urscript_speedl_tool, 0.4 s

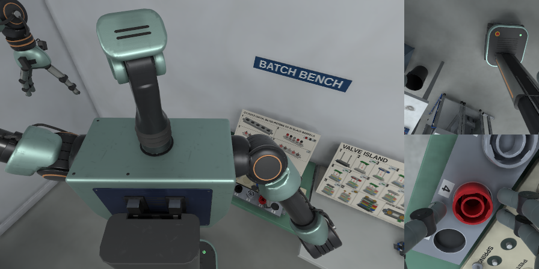R 320 1038 486, 0 100 1, -3 -1 100, 50, tips 0 -34 145, 12 33 146, -12 33 147. L -482 436 575, 0 100 0, 100 0 0, 126, tips 0 75 145, 12 -74 147, -12 -74 147. Base. Camera 1882, 1 75 66, 100 -1 0

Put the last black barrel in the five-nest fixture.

speedl(in_tool([-0.047, 0.012, -0.054, 0.00, 0.00, 0.00]), a=5) # right
rq_move(153) # right
set_thumb([0.000, 0.000, 0.000]) # right
set_index([0.000, 0.000, 0.000]) # right
set_middle([0.000, 0.000, 0.000]) # right
speedl(in_tool([0.000, 0.000, 0.000, 0.00, 0.00, 0.00]), a=5) # left
rq_move(0) # left
set_thumb([0.000, 0.000, 0.000]) # left
set_index([0.000, 0.000, 0.000]) # left
set_middle([0.000, 0.000, 0.000]) # left
set_base([0.000, 0.000, 0.000])
